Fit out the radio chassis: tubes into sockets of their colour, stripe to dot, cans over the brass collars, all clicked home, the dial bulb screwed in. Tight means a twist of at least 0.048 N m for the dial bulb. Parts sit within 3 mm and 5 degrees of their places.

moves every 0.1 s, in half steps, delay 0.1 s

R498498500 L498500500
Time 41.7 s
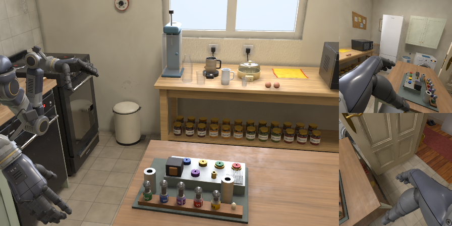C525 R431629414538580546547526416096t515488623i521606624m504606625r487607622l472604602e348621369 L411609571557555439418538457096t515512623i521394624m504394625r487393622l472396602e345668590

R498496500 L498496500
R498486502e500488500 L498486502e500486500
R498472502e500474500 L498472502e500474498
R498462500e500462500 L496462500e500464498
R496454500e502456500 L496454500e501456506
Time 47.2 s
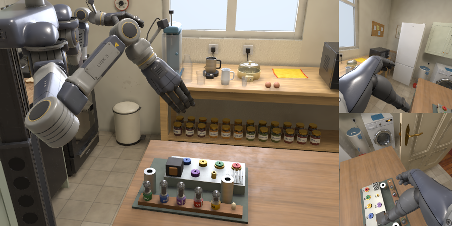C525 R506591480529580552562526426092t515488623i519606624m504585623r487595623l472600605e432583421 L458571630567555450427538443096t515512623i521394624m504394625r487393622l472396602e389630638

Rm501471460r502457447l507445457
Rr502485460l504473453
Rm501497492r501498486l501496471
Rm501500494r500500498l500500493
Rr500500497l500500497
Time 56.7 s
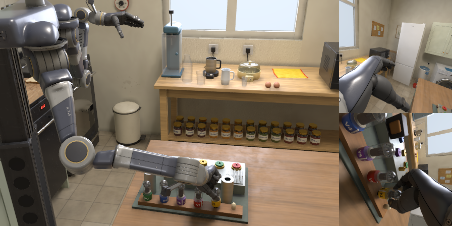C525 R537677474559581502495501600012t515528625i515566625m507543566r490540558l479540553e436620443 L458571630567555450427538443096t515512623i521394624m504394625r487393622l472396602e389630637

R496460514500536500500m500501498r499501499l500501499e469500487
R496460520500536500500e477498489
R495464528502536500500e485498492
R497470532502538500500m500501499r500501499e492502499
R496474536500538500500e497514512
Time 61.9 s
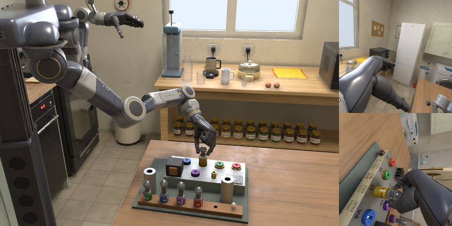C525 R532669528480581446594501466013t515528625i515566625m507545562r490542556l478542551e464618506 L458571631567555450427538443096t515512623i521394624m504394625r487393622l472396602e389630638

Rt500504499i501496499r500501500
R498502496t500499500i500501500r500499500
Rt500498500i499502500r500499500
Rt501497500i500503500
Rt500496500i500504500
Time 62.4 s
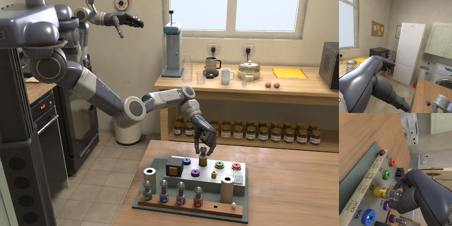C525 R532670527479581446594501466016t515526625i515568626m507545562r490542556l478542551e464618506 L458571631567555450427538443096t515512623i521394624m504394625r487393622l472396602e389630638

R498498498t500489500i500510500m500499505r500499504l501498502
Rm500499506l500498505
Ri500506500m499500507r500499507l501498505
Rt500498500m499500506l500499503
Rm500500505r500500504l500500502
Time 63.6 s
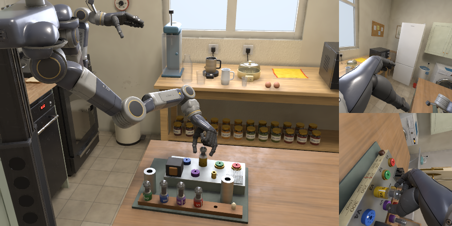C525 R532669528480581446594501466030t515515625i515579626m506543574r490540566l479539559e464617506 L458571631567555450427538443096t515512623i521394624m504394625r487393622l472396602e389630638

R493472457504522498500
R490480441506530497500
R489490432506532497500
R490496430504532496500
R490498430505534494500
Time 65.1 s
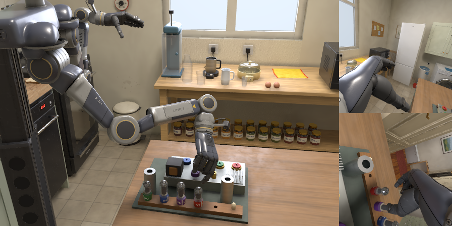C525 R524665480460591485536500407030t515515625i515579626m506543574r490540566l479539560e461622484 L458571630567555450427538443096t515512623i521394624m504394625r487393622l472396602e389630638

R495518487500510498500
hold
R498500500
hold
hold
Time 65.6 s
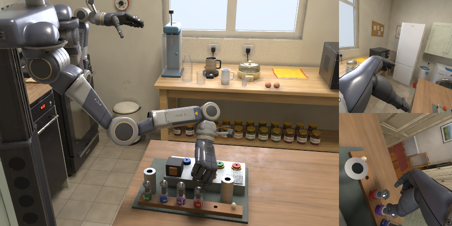C525 R523669477461591489528500404030t515515625i515579626m506543574r490540566l479539560e461623483 L458571630567555450427538443096t515512623i521394624m504394625r487393622l472396602e389630638

hold
hold
R498498500
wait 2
R498512500t500504500i500496500
R498528498t500506500i500494500
R498536498
R498538500t500505500i500494500
R498530500t500505500i500494500e504496502
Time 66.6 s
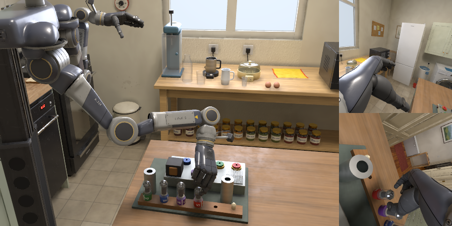C525 R523674477461591489528500404023t515520625i515574626m506543574r490540566l479539560e461623484 L458571630567555450427538443096t515512623i521394624m504394625r487393622l472396602e389630638

R498520498t500505500i500494500
R498510498t500505500i500494500
Rt500506500i500494500
Rt500503500
Rt501505498i501494498m500500499r500500499
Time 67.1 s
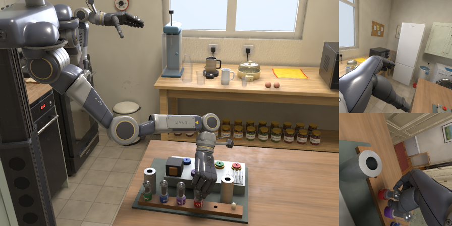C525 R523679477461591489528500404014t515526625i515567626m506543574r490540566l479539560e461623485 L458571630567555450427538443096t515512623i521394624m504394625r487393622l472396602e389630638

Rt501509497i502490497m500500497r500500497l500500498
Rt501513496i502488496l501500497
Rm500500497r500500497
Rm500500497r500500497l501501497
Rm500500497r500500497
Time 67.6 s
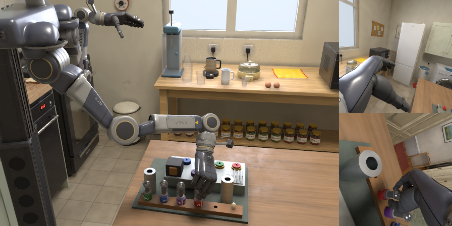C525 R523680477461591489528500404012t515527624i515565625m506544571r490540563l479539557e461623485 L458571630567555450427538443096t515512623i521394624m504394625r487393622l472396602e389630638

Rm500500497r500500497l500500498
R498496498m500500497r500500497l500500498
R498482498
R498466500500496500500m500500497r500501497l500501498
R498460502500484500500
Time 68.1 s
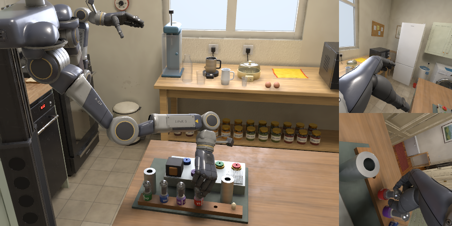C525 R524677477461591489528500404012t515527624i515565625m506544567r491540559l479540553e461623484 L458571630567555450427538443096t515512623i521394624m504394625r487393622l472396602e389630638

R500460504500470500500m500500497l500501498
R501460506500464500500m500501498r499501499
R505460511500464500500
R510464515500464500500
R512468517500464500500r500502499l500501499
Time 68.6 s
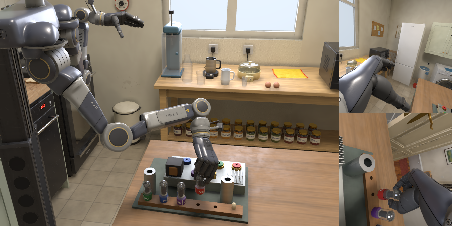C525 R525666479466591478555500416013t515527624i515565625m507545563r490541557l478541551e456626480 L458571630567555450427538443096t515512623i521394624m504394625r487393622l472396602e389630638

R514472520500464500500
R518474522500462500500
R519478524500464500500e503496488
R519480526500464500500e503494488
R521484528502464500500
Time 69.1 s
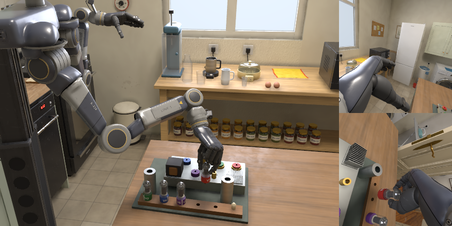C525 R530659485476591467581500441013t515527624i515565625m507545563r490543556l478542551e455627477 L458571630567555450427538443096t515512623i521394624m504394625r487393622l472396602e389630638

R523488529502464498500
R523490529500464498500
R521492528500464500500
R521494528500464500500
R523496529502464500500
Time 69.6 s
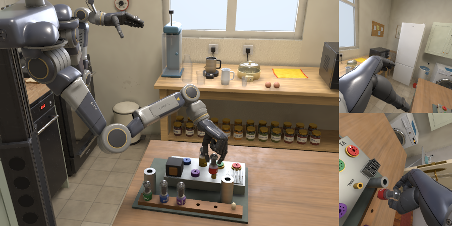C525 R538656493488591460596500472013t515527624i515565625m507545563r490543556l478542551e456626476 L458571630567555450427538443096t515512623i521394624m504394625r487393622l472396602e389630638

R523496527502464500500
R523496527500464498500
R523498529500462498500
R521498528502462500500
R521500526502464500500e507490489
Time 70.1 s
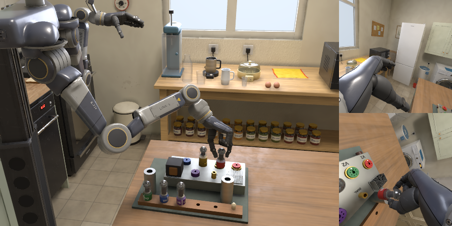C525 R545656501503591459600501508013t515527624i515565625m507545563r490543556l478542551e456625474 L458571630567555450427538443096t515512623i521394624m504394625r487393622l472396602e389630638

R523500527500464498500e509488489
R523500527500464498500
R521500526502464500500
R523500527502464500500
R523500527500464498500
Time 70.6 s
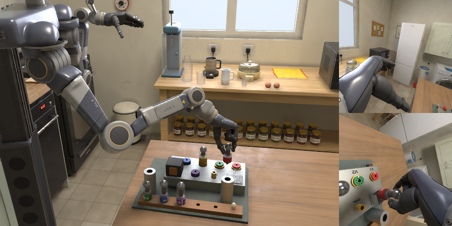C525 R553656509516591463591501542013t515527624i515565625m507545563r490543556l478542551e458622472 L458571630567555450427538443096t515512623i521394624m504394625r487393622l472396602e389630638

R521502526500464498500
R521504526502464500500
R523506527502464500500
R521508524500464500500
R516514520500466500500
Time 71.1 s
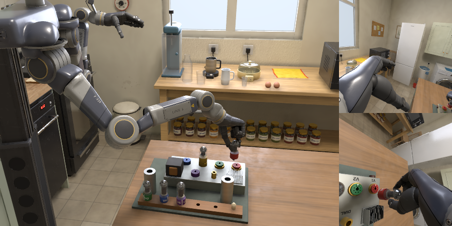C525 R560658517528591471571501570013t515527624i515565625m507545563r490543556l478542551e462618472 L458571630567555450427538443096t515512623i521394624m504394625r487393622l472396602e389630638

R511518513500472498500
R505512507
R500504500500496500500
hold
R496498498
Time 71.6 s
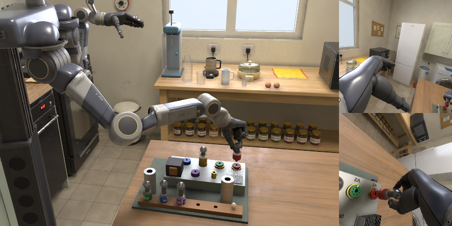C525 R563661520533591475559501581013t515527624i515565625m507545563r490543556l478542551e465616473 L458571630567555450427538443096t515512623i521394624m504394625r487393622l472396602e389630638

hold
R498506498502496498500
R498514496503494494500
R496516496500496496500
R496514498
R498514500
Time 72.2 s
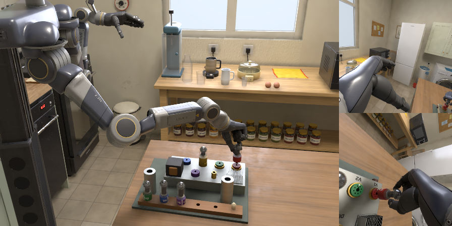C525 R563664520536591477556499583013t515527624i515565625m507545563r490543556l478542551e463617473 L458571630567555450427538443096t515512623i521394624m504394625r487393622l472396602e389630638

R498512500
R498512500
R496510500
R496508498
R498504498
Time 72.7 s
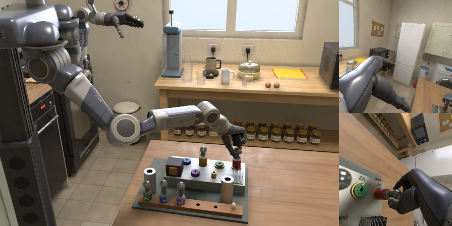C525 R563667520536591477556499583013t515527624i515565625m507545563r490543556l478542551e463618474 L458571630567555450427538443096t515512623i521394624m504394625r487393622l472396602e389630638

hold
hold
hold
R498500498t501506499i501494499
Rt499500500i500499500
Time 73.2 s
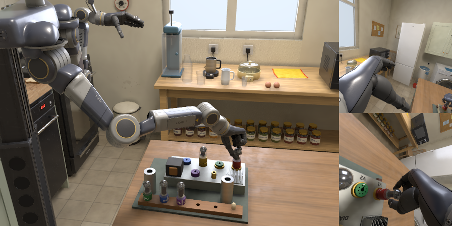C525 R563668520536591477556499583013t515527624i515566625m507545563r490543556l478542551e463618474 L458571630567555450427538443096t515512623i521394624m504394625r487393622l472396602e389630638

Rt500498500i500501500
Rt500497500i500503500
Rt500496500i500504500
Rt500493500i500509500m500499503r500499502l500499501
Rt500491500i500509500m500500506r500497504l501498505
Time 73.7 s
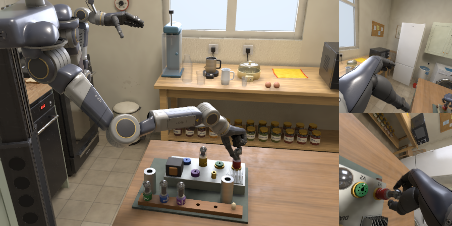C525 R563668520536591477556499583018t515524624i515569626m507545563r490543556l478542551e463618474 L458571630567555450427538443096t515512623i521394624m504394625r487393622l472396602e389630638

Rm500498507r500499505l500498504
Rm500500506r500499503l501498504
Ri500501500m500500505r500501504l500499504
hold
Rm500500502r500501503l500501503
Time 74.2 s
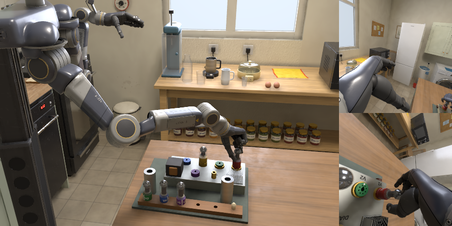C525 R563668520536591477556499583030t515515624i515578626m507543572r490541561l478539556e463618474 L458571630567555450427538443096t515512623i521394624m504394625r487393622l472396602e389630638

Rm500500502r500500502l501500502
hold
R498490500r500499501
R498474498m499500501
R494460495502506500500r500499501e506490487
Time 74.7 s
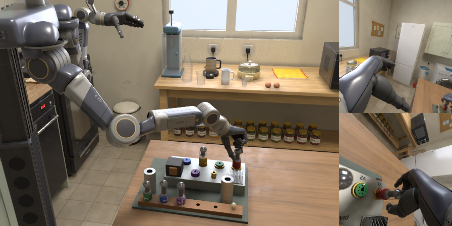C525 R563668520536591477556499583030t515515624i515578626m507543574r490541565l479539559e463618474 L458571630567555450427538443096t515512623i521394624m504394625r487393622l472396602e389630638

R489452493504520502500
R481454488504530504500
R472462481504534504500
R465472474504534502500m501500500
R463480472504536502500
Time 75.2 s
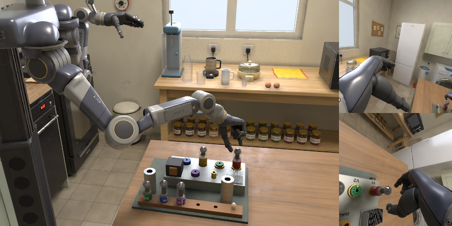C525 R559657517529592473571498570030t515515624i515578626m506543575r490541566l479539559e462618471 L458571630567555450427538443096t515512623i521394624m504394625r487393622l472396602e389630638

R461486472504536502500
R459490469504536502500
R459490469504536502500
R459492467504536502500
R459494467504534502500
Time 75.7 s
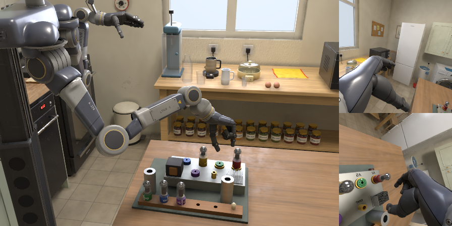C525 R548653509517594469591497542031t515515624i515578626m507543575r490541566l479539559e454625470 L458571630567555450427538443096t515512623i521394624m504394625r487393622l472396602e389630638

R459496469504534502500e484512498
R459498469504536502500
R459498469504536502500
R459498469504534502500
R459500467504534500500
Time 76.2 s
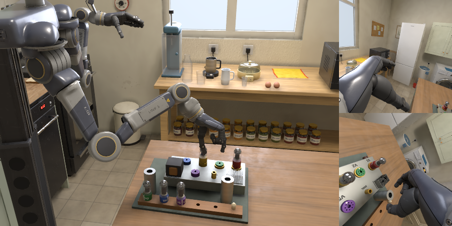C525 R537652501505595470600498508031t515515624i515578626m507543575r490541566l479539559e448630470 L458571630567555450427538443096t515512623i521394624m504394625r487393622l472396602e389630638

R459502467506536501500
R457502467506536501500
R457504467504534500500
R459506469504534500500
R459506469504536500500
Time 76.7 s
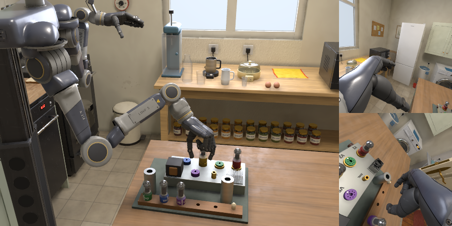C525 R525653492495597475597498475031t515515624i515578626m507543575r490541566l479539559e441634472 L458571630567555450427538443096t515512623i521394624m504394625r487393622l472396602e389630638

R459508467504536500500
R459514469504534498500
R461518470504534498500
R465522470504536498500e479508504
R469530474504536498500
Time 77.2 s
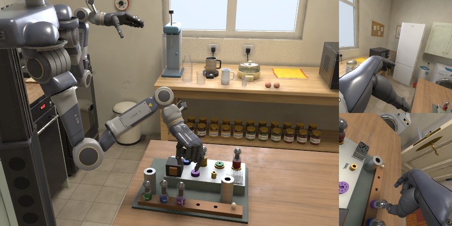C525 R514656484489598482583499444031t515515624i515578626m507543575r490541566l479539559e433638475 L458571630567555450427538443096t515512623i521394624m504394625r487393622l472396602e389630638

R474536481504532498500
R483538488502526498500
R493530493500518500500
R496514498
hold
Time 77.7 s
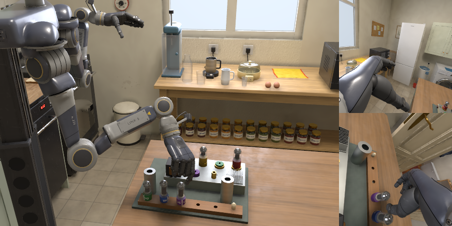C525 R508665480487598489564500423031t515515624i515578626m507543575r490541566l479539559e429640477 L458571630567555450427538443096t515512623i521394624m504394625r487393622l472396602e389630638

hold
R500514500t500504500i500495500
R500528500t500505500
R498536500i500494500
R498538500t500504500i500494500
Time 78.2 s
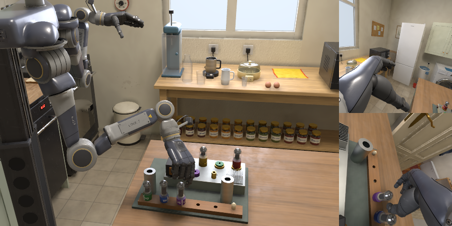C525 R508669480486598489564500423026t515518624i515574626m507543575r490541566l479539559e428640477 L458571630567555450427538443096t515512623i521394624m504394625r487393622l472396602e389630638

R498532500t500504500i500494500
R498522500t500504500i500494500
Rt500504500i500494500
R498502498t500504500i500494500
Rt500504500i500494500
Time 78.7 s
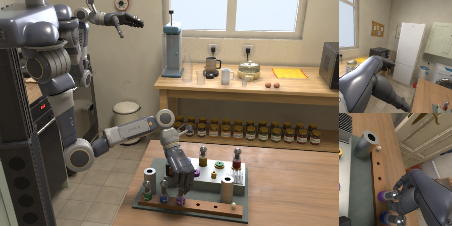C525 R508676480486598489564500423016t515523624i515566626m507543575r490541566l479539559e426641478 L458571630567555450427538443096t515512623i521394624m504394625r487393622l472396602e389630638

Rt500502500i500496499
Rt500506498i501492497m500500498r500500499l500500499
Rt501511497i502488496m500500497r500500497l500500497
Rt501512497l501500497
Rt501513497m500500497r500500497
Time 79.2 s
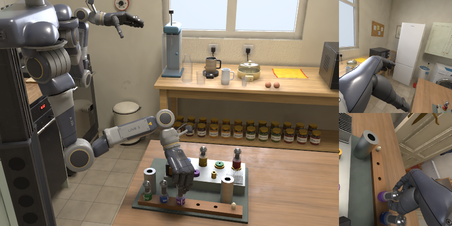C525 R508676480486598489564500423014t515524624i515563625m507544573r490541565l479539558e426641478 L458571630567555450427538443096t515512623i521394624m504394625r487393622l472396602e389630638

Ri502489497m500500497r500500497l501501497
Rm500500497
R498496500t501512498m500500497r500500497
R498482500m500500497r500500497l500500498
R500468498500496498500
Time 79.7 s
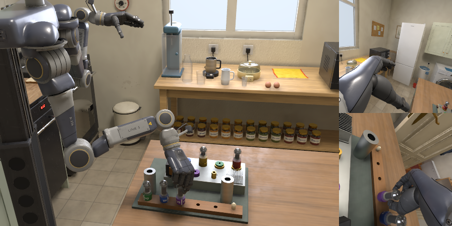C525 R508676480486598489564500423014t515525624i516563625m507544569r491540560l479540554e426641478 L458571630567555450427538443096t515512623i521394624m504394625r487393622l472396602e389630638

R500468500502484498500m500500497r499501497l500500498
R498474500500470500500
R498476500500464500500m500500497l500501499
R498478502500462500500e476504497
R498478504500462500500
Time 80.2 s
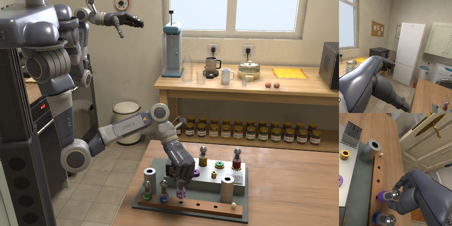C525 R509669480489598486578500437014t515525624i516564626m507544565r490541557l479540552e422642479 L458571630567555450427538443096t515512623i521394624m504394625r487393622l472396602e389630638

R500478504500464500500m500501499r500502499l500501499
R502478504500464500500
R499480506500464500500
R501480508502464498500
R501480508502462498500
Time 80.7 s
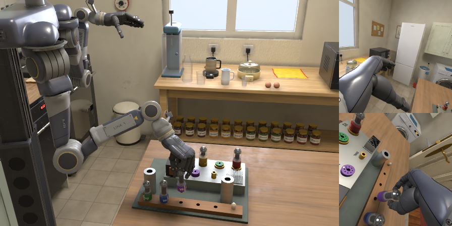C525 R509663482494598483595500468014t515525624i516564626m507545563r490543556l478542551e417643479 L458571630567555450427538443096t515512623i521394624m504394625r487393622l472396602e389630638

R501482510500462500500
R503484512500464500500
R505486513500464500500
R505488513500464500500
R504488515500462500500
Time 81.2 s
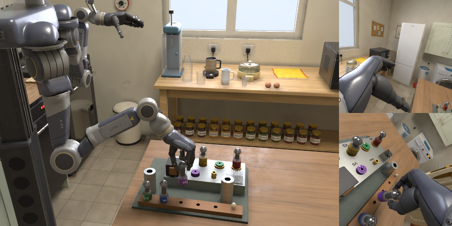C525 R511658485501598483600500504014t515525624i516564626m507545563r490543556l478542551e416643478 L458571630567555450427538443096t515512623i521394624m504394625r487393622l472396602e389630638

R506488517500462500500
R506490517500464500500e513494475
R504492517502464500500e513492473
R504494517502464500500
R506496517500464498500
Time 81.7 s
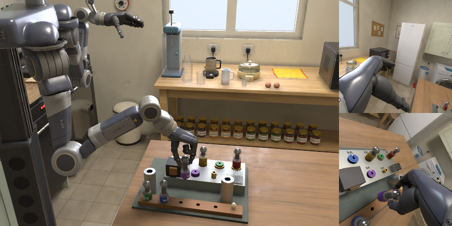C525 R513656490507598484592500539014t515525624i516564626m507545563r490543556l478542551e420641473 L458571630567555450427538443096t515512623i521394624m504394625r487393622l472396602e389630638

R506496517500464498500
R506498519500462500500
R506498519500462500500
R506498517502464500500
R506498517502464500500
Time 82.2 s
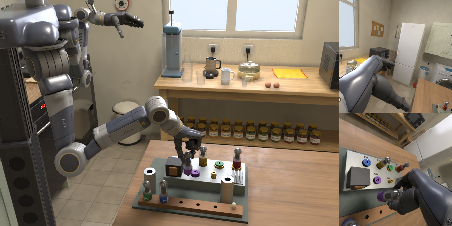C525 R515655495512598487573500569014t515525624i516564626m507545563r490543556l478542551e425638467 L458571630567555450427538443096t515512623i521394624m504394625r487393622l472396602e389630638

R506498517500464500500
R506500517500464500500
R506500519502464500500
R506498517502464500500
R506498517500462498500
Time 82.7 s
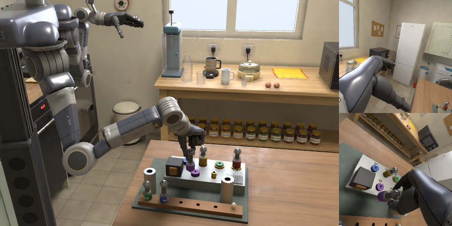C525 R518655501516598492545500590014t515525624i516564626m507545563r490543556l478542551e433634462 L458571630567555450427538443096t515512623i521394624m504394625r487393622l472396602e389630638

R506500517500462498500
R506500519500464500500
R506500519500464500500
R506502517500464500500e541472490
R506502517500464500500
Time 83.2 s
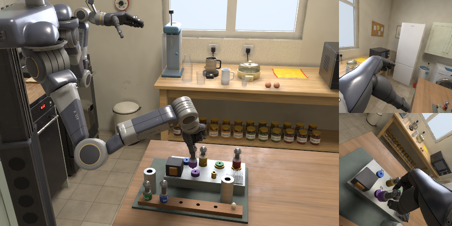C525 R520655506518598498510500600014t515525624i516564626m507545563r490543556l478542551e443628459 L458571630567555450427538443096t515512623i521394624m504394625r487393622l472396602e389630638

R506502517500464500500
R506506515502468500500
R503510510502472500500
R502508504500484500500
hold
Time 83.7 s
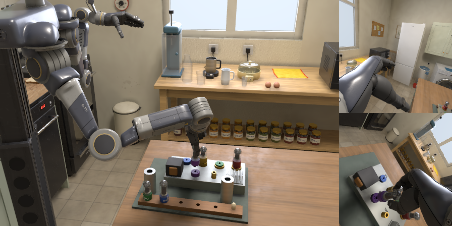C525 R523657511517598505478499597014t515525624i516564626m507545563r490543556l478542551e453622460 L458571630567555450427538443096t515512623i521394624m504394625r487393622l472396602e389630638

hold
R496498500
R496500500
R498508498498500500500
R498516498t502512497
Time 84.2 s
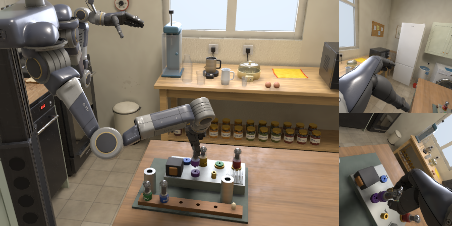C525 R523658511517598505476500597014t515525624i516564626m507545563r490543556l478542551e453621460 L458571630567555450427538443096t515512623i521394624m504394625r487393622l472396602e389630638

R498518500
R498514500
R498512500
R498512500
R498512500
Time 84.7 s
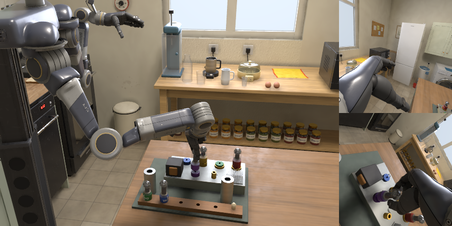C525 R523662511517599504476501597014t516525624i516564626m507545563r490543556l478542551e453622461 L458571630567555450427538443096t515512623i521394624m504394625r487393622l472396602e389630638

R498510500
R496508500
R496506498
R498502498
hold
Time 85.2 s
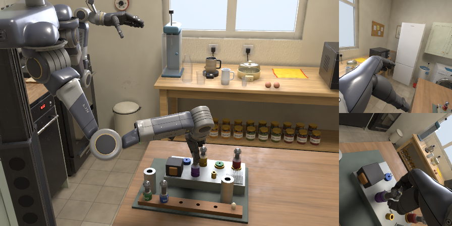C525 R523665511517598504476501597014t516525624i516564626m507545563r490543556l478542551e452623461 L458571630567555450427538443096t515512623i521394624m504394625r487393622l472396602e389630638

hold
Rt500508498i501491497
Rt500503499i500497499
Rt500499500i500501500
Rt500498500i500502500
Rt500497500i500503500
Rt500496500i500504500
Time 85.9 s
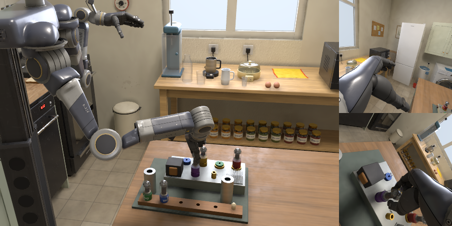C525 R523665511517599504476501597017t516523624i515566626m507545563r490543556l478542551e452623461 L458571630567555450427538443096t515512623i521394624m504394625r487393622l472396602e389630638

R498500500t500490500i500513500m500499505r500498504l500499504
Rt500494500i500511500m500498507r500499504l500499503
Rm499498508r500498507l501498506
Rm499500506l500500503
Rm499501504r500500504l500500503
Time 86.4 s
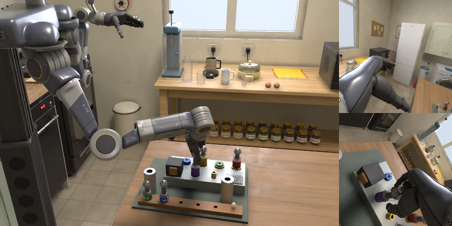C525 R523665511517599504476501597030t515516624i515578626m507543569r490541560l478540554e452623461 L458571630567555450427538443096t515512623i521394624m504394625r487393622l472396602e389630638

Rm500501503r500500502l500500502
R498496498r500500502
R498480498
R492464495500498498500r500500502l501500501
R466466482503488492500
